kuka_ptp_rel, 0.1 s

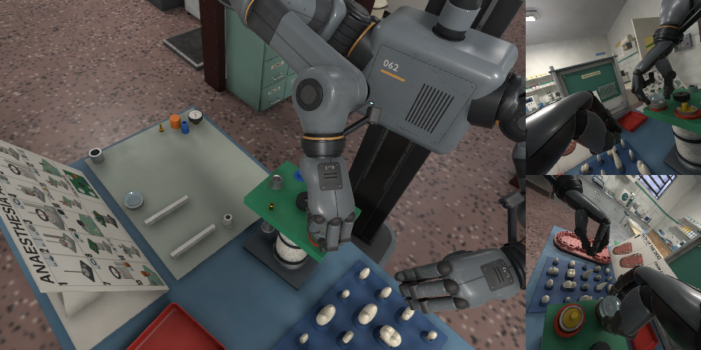R joints 105 61 -85 117 91 -51 37, 537 30 243, -1 0 -100, 68 73 -1, 34, tips 16 22 123, 26 72 124, 6 73 124, -13 40 61. L joints 11 43 7 135 66 -68 22, 530 177 235, 23 -53 -82, -84 32 -44, 0, tips 15 -38 123, 24 -49 124, 6 -50 124, -13 -51 121. Torso joints 610. Base. Camera 849 100 723, -53 -35 -77, -62 78 7

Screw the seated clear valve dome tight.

R: PTP_REL {A1 1.68, A2 -1.80, A3 -1.33, A4 0.85, A5 -4.43, A6 -5.43, A7 13.33}
R: GRIP(19.4)
R: SET_ring({ring_x 0.0, ring_y 1.0, ring_z -1.7})
